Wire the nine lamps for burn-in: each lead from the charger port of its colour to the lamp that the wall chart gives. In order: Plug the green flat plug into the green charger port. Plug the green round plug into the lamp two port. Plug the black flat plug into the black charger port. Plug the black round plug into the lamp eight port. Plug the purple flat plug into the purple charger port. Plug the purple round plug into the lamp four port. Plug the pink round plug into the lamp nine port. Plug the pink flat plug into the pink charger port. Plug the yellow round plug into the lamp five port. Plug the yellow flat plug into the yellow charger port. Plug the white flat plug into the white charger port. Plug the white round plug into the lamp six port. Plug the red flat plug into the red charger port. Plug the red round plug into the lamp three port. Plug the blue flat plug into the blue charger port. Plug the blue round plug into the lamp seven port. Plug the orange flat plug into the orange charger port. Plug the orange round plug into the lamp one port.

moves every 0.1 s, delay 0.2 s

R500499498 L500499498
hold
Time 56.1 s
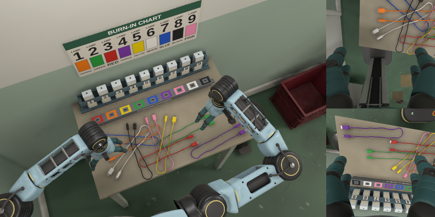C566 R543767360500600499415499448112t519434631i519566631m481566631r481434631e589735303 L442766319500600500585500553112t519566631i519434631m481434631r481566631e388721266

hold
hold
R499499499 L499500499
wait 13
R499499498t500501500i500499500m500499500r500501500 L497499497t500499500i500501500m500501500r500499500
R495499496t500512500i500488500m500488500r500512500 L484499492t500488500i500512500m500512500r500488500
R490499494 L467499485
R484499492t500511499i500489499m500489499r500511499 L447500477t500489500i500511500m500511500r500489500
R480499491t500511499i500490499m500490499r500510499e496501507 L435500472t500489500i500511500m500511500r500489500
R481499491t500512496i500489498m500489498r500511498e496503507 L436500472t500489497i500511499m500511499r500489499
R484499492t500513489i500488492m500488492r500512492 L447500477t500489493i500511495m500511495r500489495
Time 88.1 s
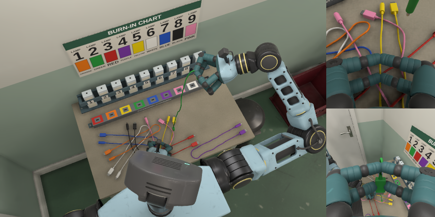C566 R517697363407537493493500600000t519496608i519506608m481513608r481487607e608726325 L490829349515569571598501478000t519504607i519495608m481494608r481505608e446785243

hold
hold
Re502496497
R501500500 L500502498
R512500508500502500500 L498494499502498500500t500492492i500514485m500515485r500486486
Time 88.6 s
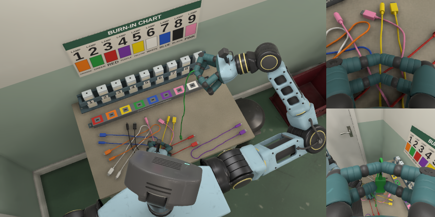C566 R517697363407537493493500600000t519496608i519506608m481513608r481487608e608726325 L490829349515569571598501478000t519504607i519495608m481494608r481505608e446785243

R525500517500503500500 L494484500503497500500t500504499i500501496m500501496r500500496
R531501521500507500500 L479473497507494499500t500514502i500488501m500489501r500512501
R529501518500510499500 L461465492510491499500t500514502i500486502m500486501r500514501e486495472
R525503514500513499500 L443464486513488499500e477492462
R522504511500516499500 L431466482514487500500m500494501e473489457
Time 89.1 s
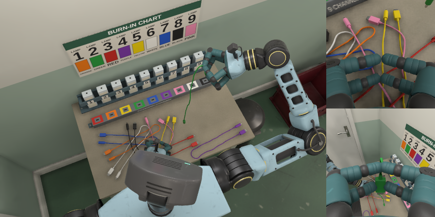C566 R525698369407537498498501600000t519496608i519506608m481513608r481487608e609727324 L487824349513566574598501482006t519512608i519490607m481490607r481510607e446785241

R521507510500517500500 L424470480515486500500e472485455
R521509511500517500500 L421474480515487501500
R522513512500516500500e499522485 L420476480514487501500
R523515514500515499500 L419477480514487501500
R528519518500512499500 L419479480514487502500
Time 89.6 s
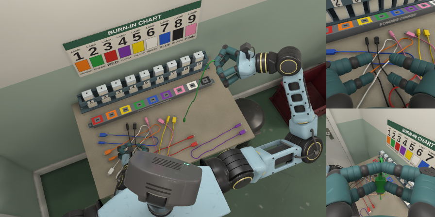C566 R534700375409537518519501598000t519496608i519506608m481513608r481487607e608735320 L459811342499551586600502500022t519519609i519481609m481481609r481519609e435780224

R532522522500508499500 L419479479514488502500e495476466
R520530520500504502500 L419480479513488503500e501478470
R501538515500501505500 L420480480513488503500e507481475
R475547513500498513500 L419481480513488503500
R457553514500495521500 L419480479513489503500
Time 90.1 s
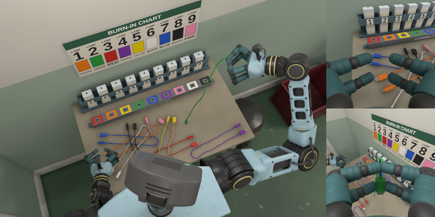C566 R545710383411536529532501595000t519496608i519506608m481513608r481487608e607743315 L426802334484534593599502516022t519519609i519481609m481481609r481519609e428770209

R444554517499495527500 L419480479512489503500
R438553520498496529500 L419480479512489503500
R436553521497499528500 L425481481511490503500
R436554522497501525500 L433482482510491503500
R436556521498505521500 L448484486507493502500
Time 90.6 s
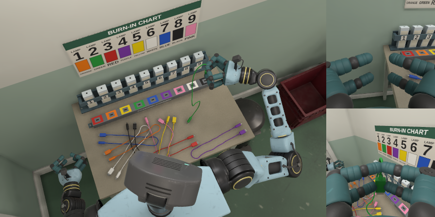C566 R526730390403507523524512596000t519496608i519506608m481513608r481487607e600758311 L393794327471518594595501530022t519519609i519481609m481481609r481519609e431766204

R438558521499510516500 L462488489505494502500
R440560518501515510500e450535490 L478493494503496501500
R444562516502520504500
R448565513503525497500 L496498498
R451567511503530492500
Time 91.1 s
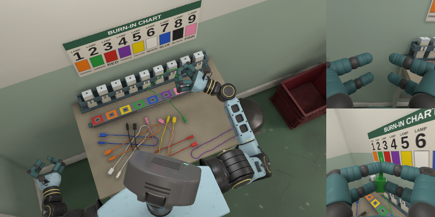C566 R501753399407483534530520593000t519496608i519506608m481513608r481487607e580775311 L375789322463510592593500537022t519519609i519481609m481481609r481519609e430767205

R453568507502534488500
R455567504500537486500
R455566500498538484500e456509479
R455565496496538484500e457505490
R457560492496533486500e459502500
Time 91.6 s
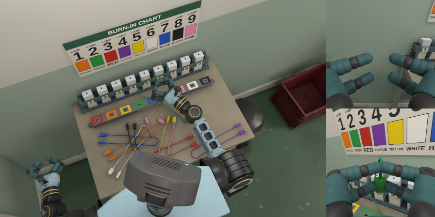C566 R482781405429491569569511572000t519496608i519506608m481513608r481487607e559784300 L375788322462509592593500538022t519519609i519481609m481481609r481519609e431767205

R460554490496526489500e459500506
R467540490498516493500
R474527492t500514486
R485515495
R493507497
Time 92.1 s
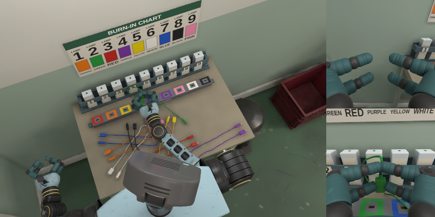C566 R466803402460504591591501540000t519496608i519506608m481513608r481487608e543786300 L375788322462509592593500538022t519519609i519481609m481481609r481519609e431767205

hold
R500500499499500500500
R501500500
hold
hold
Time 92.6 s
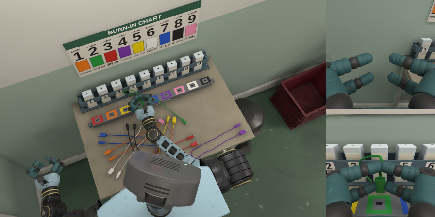C566 R463806402461505592592500539000t519496608i519506608m481513608r481487608e540785301 L375788322462509592593500538022t519519609i519481609m481481609r481519609e431767205

hold
hold
R502500500 L502499500
L503499500
R502500500
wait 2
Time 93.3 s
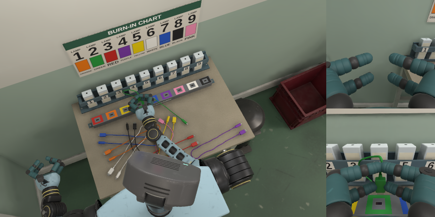C566 R463806402461505592592500539000t519496608i519506608m481513608r481487608e540785301 L375788322462509592593500538022t519519609i519481609m481481609r481519609e431767205

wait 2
R500505499501501500500
R499511498502501500500
R498517498503501501500
R498519499
R499516499
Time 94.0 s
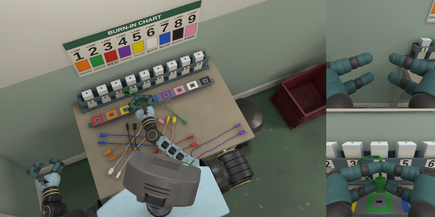C566 R463808401462504592592500538000t519496609i519506608m481513608r481487608e540785302 L375788322462509592593500538022t519519609i519481609m481481609r481519609e431767205

R500511499
R501507499
R500504500
R500503501
hold
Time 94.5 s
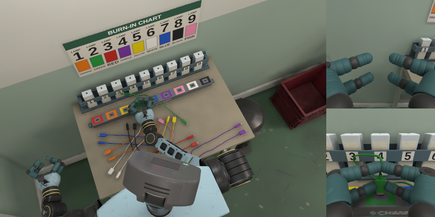C566 R462813401462502593593500538000t519496609i519506608m481513608r481487608e540785307 L375788322462509592593500538022t519519609i519481609m481481609r481519609e431767205

R501503500
R501503500
R501503500
hold
hold
R501506500
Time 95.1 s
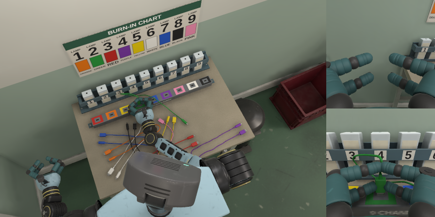C566 R462814401462502592592500538000t519496609i519506608m481513608r481487607e539785307 L375788322462509592593500538022t519519609i519481609m481481609r481519609e431767205

R501509500
R501511500
R501511500
hold
hold
hold
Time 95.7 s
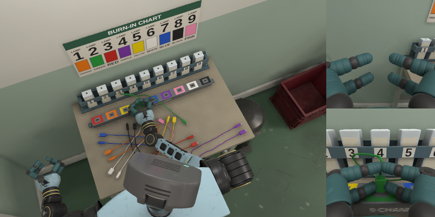C566 R462816401462502593593500538000t519496609i519506608m481513608r481487607e539784308 L375788321462509592593500538022t519519609i519481609m481481609r481519609e431767205

hold
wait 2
R501503501t500512488i500482481m500481483r500519483
R502501501t500502494i500493491m500490491r500511492
R503501500t500490499i500507499m500502499r500499499
R504501498t500486501i500513501m500506501r500495501
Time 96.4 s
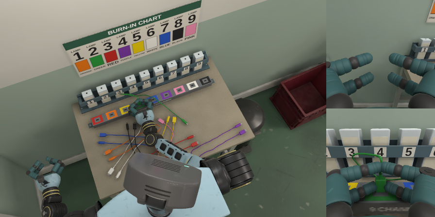C566 R462816401462502593593500538000t519496609i519506608m481513608r481487607e539784308 L375788321462509592593500538022t519519609i519481609m481481609r481519609e431767205

R505500494t500486503i500515503m500507502r500494502
R507498490t500493502
R512491484i500504501m500502501r500497501
R520484480r500499500
R536477479501499501500r500501500 L501499499
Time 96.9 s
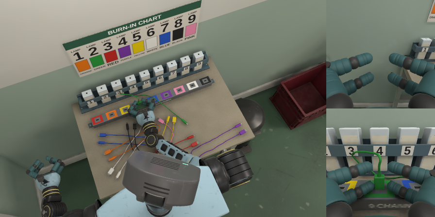C566 R463816400462503592593500538022t519480609i519519609m481519609r481481609e540785306 L375788322462509592593500538022t519519609i519481609m481481609r481519609e431767205

R553473481
R568472486501499501500
R576472492500499500500e563487472
R579473496
R580474499500500500500
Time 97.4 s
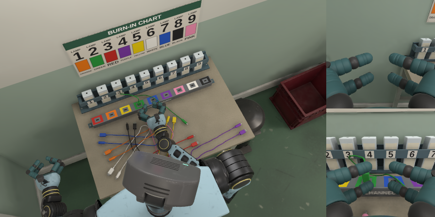C566 R479808392461503592592501539023t519480609i519520609m481519609r481481609e555785293 L375788322462509592593500538022t519519609i519481609m481481609r481519609e431767205

R581475499499501500500
R581476499499501499500
R581476498498501499500
R579476497498501499500
R571477496498502499500
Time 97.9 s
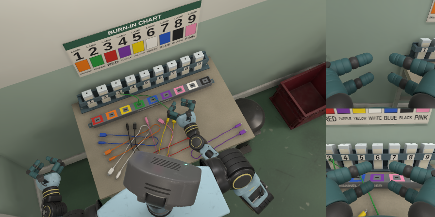C566 R512798391461505592592501540023t519480609i519520609m481519609r481481609e581775284 L375788322462509592593500538022t519519609i519481609m481481609r481519609e431767205

R560479496
R544484497499502499500
R530489498
R517494499500501500500
hold
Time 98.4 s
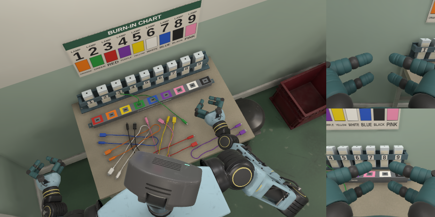C566 R539790390462509592592500539023t519480609i519520609m481519609r481481609e600757281 L375788322462509592593501538022t519519609i519481609m481481609r481519609e431767205

R503498500
hold
hold
hold
R500500500
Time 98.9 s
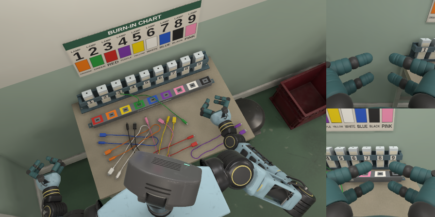C566 R544788390462509592593500538023t519480609i519520609m481519609r481481609e603753280 L375788322462509592593500538022t519519609i519481609m481481609r481519609e431767205

hold
B500494500
B500484500
B500472501
B500462501
B500452501
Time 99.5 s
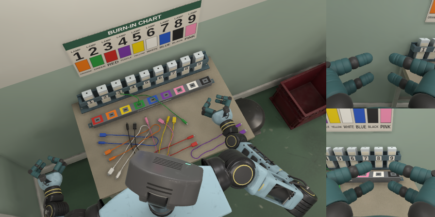C566 R546788391462509592593500538023t519480609i519520609m481519609r481481609e605753281 L378789323462509592593500538022t519519609i519481609m481481609r481519609e433767206

B500445500
B500440501
B500437501
B500436501
B500438501
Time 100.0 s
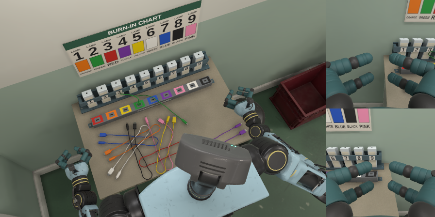C566 R572788402462509592592500538023t519480609i519520609m481519609r481481609e629753291 L404788333462509592592500538022t519519609i519481609m481481609r481519609e457767216

B500443501
B500449501
B500457501
B500467500
B500478500
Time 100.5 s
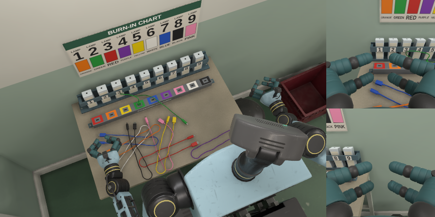C566 R601788414462509592592501538023t519480609i519520609m481519609r481481609e658753304 L433788345462509592592501539022t519519609i519481609m481481609r481519609e486767227

B500489500
hold
hold
hold
hold
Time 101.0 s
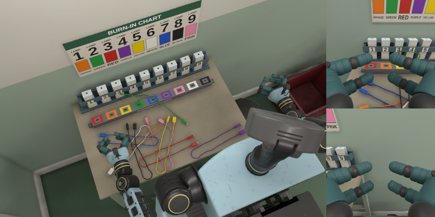C566 R607788416462509592592500539023t519480609i519520609m481519609r481481609e667753307 L439788347462509592592500539022t519519609i519481609m481481609r481519609e496767231

hold
hold
hold
hold
L501499501498500497500
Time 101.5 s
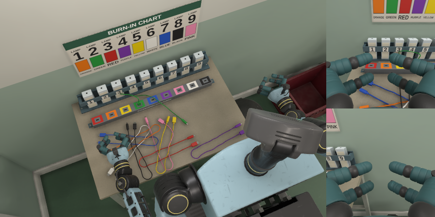C566 R607788417462509592592500538023t519480609i519520609m481519609r481481609e667753308 L440788347462509592592501539022t519519609i519481609m481481609r481519609e496767231

L505498505495500494500
L514499513490500488500
L525503523485501483500e438479500
L538509532480502479500e428483516
L548514538477502478500e429492535
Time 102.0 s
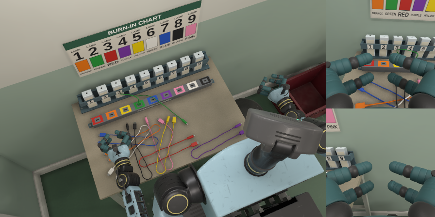C566 R607788416462509592592500538023t519480609i519520609m481519609r481481609e667753308 L442788350463518591592495539022t519519609i519481609m481481609r481519609e490764229

L554519539476502478500e439504550
L556521538475502480500
L559522536475502481500
L562522535474502482500
L566522533473501483500e514538580
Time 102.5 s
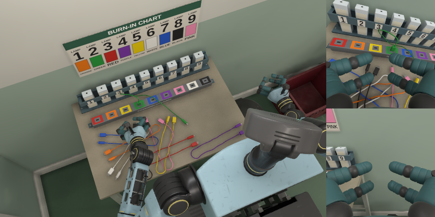C566 R607788417462509592592500538023t519480609i519520609m481519609r481481609e667753308 L461795365474554580589480542022t519519609i519481609m481481609r481519609e465764243

L570523530472500484500e527535583
L573523525471497486500e538529583
L575524519469494487500e548522581
L575524511467491489500e554514576
L572525504465489489500e557506569
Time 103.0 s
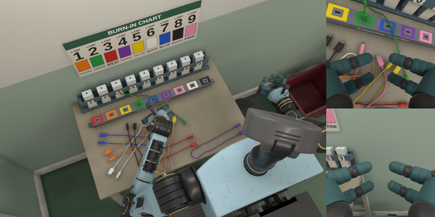C566 R607788417462509592592500538023t519480609i519520609m481519609r481481609e667753307 L489807377488584553582479552022t519519609i519481609m481481609r481519609e471778274

L563525499467487490500e553499557
L552524496470487490500
L535522495478490492500
L521518495486494495500
L509512497
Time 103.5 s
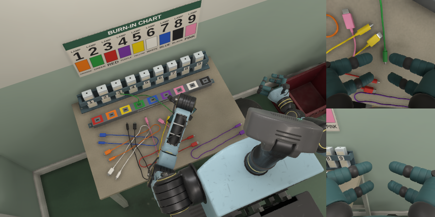C566 R608788417462509592592501538023t519480609i519520609m481519609r481481609e667753307 L515818378497600509570496571022t519519609i519481609m481481609r481520609e492781301

hold
L501502499
L500500499500500499500
hold
hold
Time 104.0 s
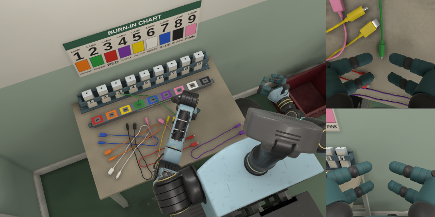C566 R607788417462509592592500538023t519480609i519520609m481519609r481481609e667753308 L519822377499600500567500574022t519519609i519481609m481481609r481520609e497780305

hold
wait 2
L498499498
hold
hold
L499500499
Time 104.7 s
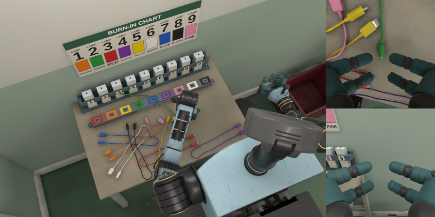C566 R607788417462509592592500538023t519480609i519520609m481519609r481481609e667753308 L519822377500600500567500574022t519519609i519481609m481481609r481520609e497780305

hold
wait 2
L498501501504500504500t500499499i500502499m500502499r500498499
L496503503508500508500t500495497i500507496m500507496r500493496
L493507505514500514500t500498499i500503498m500503499r500497499
L492510507517501518500t500495498i500508496m500507497r500493497e503506484
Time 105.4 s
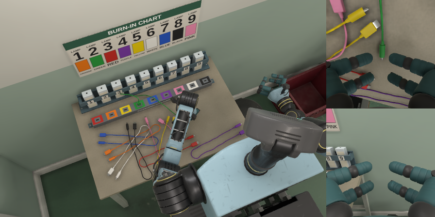C566 R607788417462509592592500538023t519480609i519520609m481519609r481481609e667753308 L518822377498600501567500574021t519519609i519482609m481482608r481519608e497780305

L491513508519501520500t500500501i500501501m500501501r500499501e511508479
L492514508518501519500t500501502i500498503m500497503r500502503e518508478
L493515506516501517500i500496503m500496503e519507479
L495514505513501513500e518505482
L496513502508501509500e515503487
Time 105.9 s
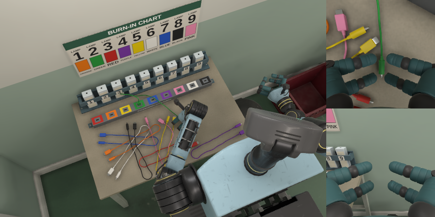C566 R607788417462509592592500538023t519480609i519520609m481519609r481481609e667753308 L515827381475594524568500574014t519516608i519486608m481486608r481515608e499783299

L498511501e512502492
L499508499e508501496
L499506499
hold
hold
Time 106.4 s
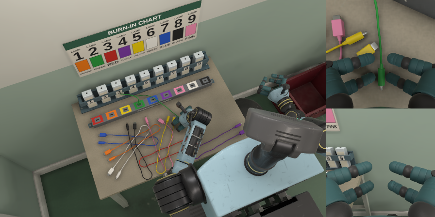C566 R607788417462509592592500538023t519480609i519520609m481519609r481481609e667753308 L513831383466588532568500573016t519517609i519484609m481484609r481516609e505784294

hold
Lt500495500i500505500m500504501r500496501
hold
Lt500495500i500505500m500504501r500496501
Lt500495500i500505500m500504501r500496501
Lt500495500i500505500m500504501r500501501
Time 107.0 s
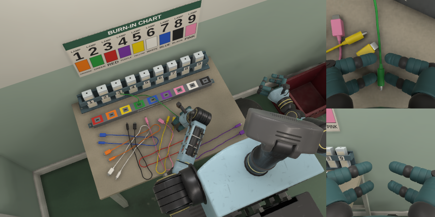C566 R607788417462509592592500538023t519480609i519520609m481519609r481481609e667753308 L513831383466588532569500573009t519512609i519488609m481487608r481513608e505784293

Lt500495500i500505500m500499501
L499503499t500495500i500505500
Lt500500499i500501499m500501500r500498500
Lm500502500r500498500
L500501499t500500498r500498500
L499499499i500502498m500504499r500497499
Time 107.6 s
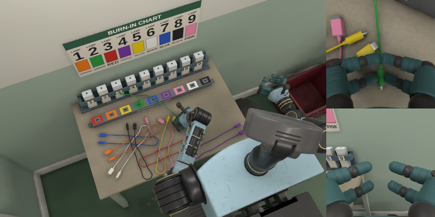C566 R607788417462509592592500538023t519480609i519520609m481519609r481481609e667753308 L513831383466588532569500573000t519506610i519493610m481489608r481513608e505784293

Lt500496497i500505495m500507496r500493496
L499499499t500495496i500508494m500509494r500491494
Lt500498499i500503498m500504498r500495498
Lt500501501i500499501m500501500r500499500
hold
